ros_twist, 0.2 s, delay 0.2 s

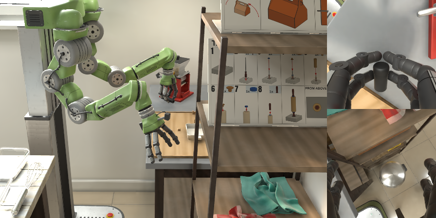R 453 -403 137, 44 -24 -87, -45 -89 2, 126, tips 18 -74 147, 18 74 147, -18 74 147, -18 -74 147. L 473 337 51, 3 -1 -100, 71 70 1, 1, tips 18 9 144, 18 -7 143, -18 -17 146, -18 16 146. Base. Camera 439 -1691 869, 0 92 -40, 100 0 2

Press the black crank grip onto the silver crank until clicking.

right_twist: {linear: {x: 0.000, y: 0.000, z: 0.000}, angular: {x: 0.00, y: 0.00, z: 0.00}}
right_gripper: {position: 0.126}
right_thumb: {thumb_x: 0.000, thumb_y: 0.000, thumb_z: 0.000}
right_index: {index_x: 0.000, index_y: 0.000, index_z: 0.000}
right_middle: {middle_x: 0.000, middle_y: 0.000, middle_z: 0.000}
right_ring: {ring_x: 0.000, ring_y: 0.000, ring_z: 0.000}
left_twist: {linear: {x: -0.033, y: 0.027, z: -0.001}, angular: {x: -0.06, y: -0.02, z: 1.10}}
left_gripper: {position: 0.000}
left_thumb: {thumb_x: 0.000, thumb_y: -0.016, thumb_z: -0.005}
left_index: {index_x: 0.000, index_y: 0.025, index_z: -0.018}
left_middle: {middle_x: 0.000, middle_y: 0.023, middle_z: -0.014}
left_ring: {ring_x: 0.000, ring_y: -0.023, ring_z: -0.014}
cmd_vel: {linear: {x: 0.000, y: 0.000}, angular: {z: 0.00}}
